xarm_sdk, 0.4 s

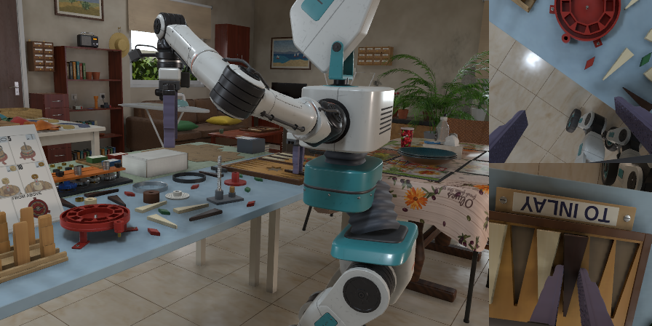R 357 -446 34, -1 0 -100, 17 98 0, 21. L 360 420 271, 0 0 -100, 56 -83 0, 128. Base. Camera -293 1272 427, 46 -87 -20, -88 -47 3
right.set_servo_cartesian([356.6, -445.8, 34.2, 179.8, -0.3, 170.1])
right.set_gripper_position(142)
left.set_servo_cartesian([359.7, 420.2, 270.9, 180.0, -0.2, 34.3])
left.set_gripper_position(850)
base.move(0.0, 0.0, 0.0)

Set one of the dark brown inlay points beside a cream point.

right.set_servo_cartesian([355.7, -445.8, 32.1, 179.9, -0.3, 170.0])
right.set_gripper_position(77)
left.set_servo_cartesian([359.5, 420.2, 270.6, 180.0, -0.2, 34.3])
